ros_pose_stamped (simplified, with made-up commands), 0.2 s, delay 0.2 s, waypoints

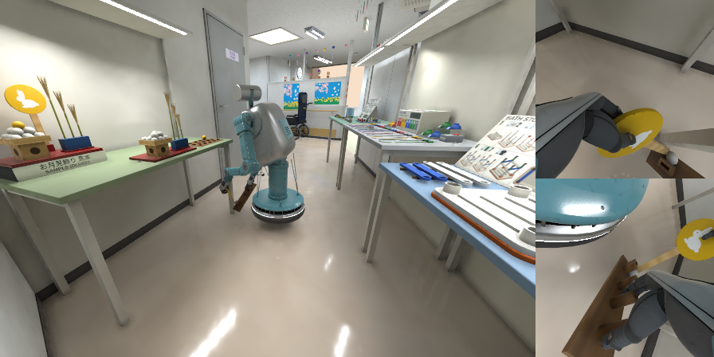R 341 -144 257, 37 -44 -82, 23 89 -38, 75, tips 15 2 125, 21 93 127, 4 90 127. L 402 171 344, 7 -64 -76, -55 -66 51, 4, tips 14 -37 124, 21 -55 125, 4 -56 125. Base. Camera -451 1457 1036, 33 -87 -37, -94 -34 -1
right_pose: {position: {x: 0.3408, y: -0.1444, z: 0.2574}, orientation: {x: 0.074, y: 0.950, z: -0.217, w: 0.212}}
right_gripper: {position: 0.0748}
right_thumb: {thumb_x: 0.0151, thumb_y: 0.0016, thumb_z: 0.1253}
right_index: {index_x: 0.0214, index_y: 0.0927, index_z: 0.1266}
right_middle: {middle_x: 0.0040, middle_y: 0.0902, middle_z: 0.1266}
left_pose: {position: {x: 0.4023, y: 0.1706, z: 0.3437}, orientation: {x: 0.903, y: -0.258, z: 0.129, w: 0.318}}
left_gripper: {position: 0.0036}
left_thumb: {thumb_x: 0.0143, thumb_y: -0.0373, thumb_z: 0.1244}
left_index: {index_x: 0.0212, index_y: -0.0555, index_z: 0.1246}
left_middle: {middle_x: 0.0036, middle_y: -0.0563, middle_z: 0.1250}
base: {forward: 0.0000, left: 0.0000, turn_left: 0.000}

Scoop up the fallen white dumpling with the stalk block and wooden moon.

right_pose: {position: {x: 0.3400, y: -0.1435, z: 0.2579}, orientation: {x: 0.069, y: 0.950, z: -0.216, w: 0.214}}
right_gripper: {position: 0.0605}
right_thumb: {thumb_x: 0.0155, thumb_y: 0.0297, thumb_z: 0.1242}
right_index: {index_x: 0.0192, index_y: 0.0793, index_z: 0.1274}
right_middle: {middle_x: 0.0055, middle_y: 0.0745, middle_z: 0.1240}
left_pose: {position: {x: 0.4027, y: 0.1706, z: 0.3448}, orientation: {x: 0.903, y: -0.256, z: 0.126, w: 0.320}}
left_gripper: {position: 0.0000}
left_thumb: {thumb_x: 0.0159, thumb_y: -0.0593, thumb_z: 0.1154}
left_index: {index_x: 0.0204, index_y: -0.0445, index_z: 0.1203}
left_middle: {middle_x: 0.0043, middle_y: -0.0486, middle_z: 0.1215}
base: {forward: -0.0040, left: -0.0015, turn_left: 0.000}
